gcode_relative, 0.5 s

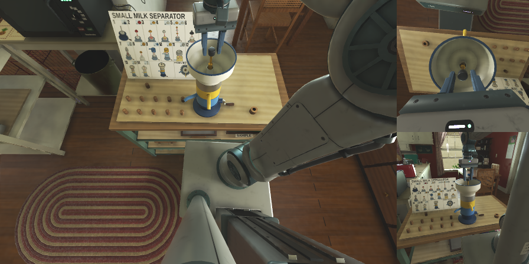R 396 132 346, 0 0 -100, -21 98 0, 36. Base. Head 3 69. Camera -21 153 678, 36 2 -93, 5 -100 0

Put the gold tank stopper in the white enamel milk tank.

G91 G1 X0.2 Y-1.8 Z17.8
